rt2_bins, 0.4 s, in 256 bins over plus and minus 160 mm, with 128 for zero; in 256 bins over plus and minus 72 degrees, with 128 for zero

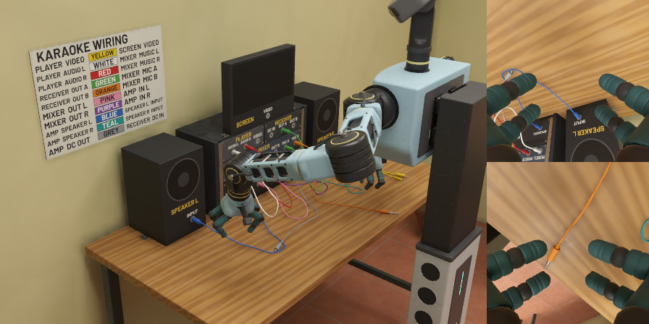R 244 -141 92, -1 -1 -100, 77 -64 0, 34, tips 19 -25 110, 19 25 109, -19 25 109, -19 -26 110. L 290 485 192, 26 -16 -95, 50 87 -1, 57, tips 19 36 119, 19 -37 119, -19 -37 119, -19 37 119. Base. Camera -654 1480 1015, 61 -67 -41, -74 -67 -1

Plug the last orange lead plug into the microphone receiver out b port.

0 126 125 85 129 128 105 177 128 128 128 128 128 128 128 128 128 128 128 128 128 128 128 128 128 128 125 128 128 128 128 128 128 128 128 128 128 128 128 128 128 128
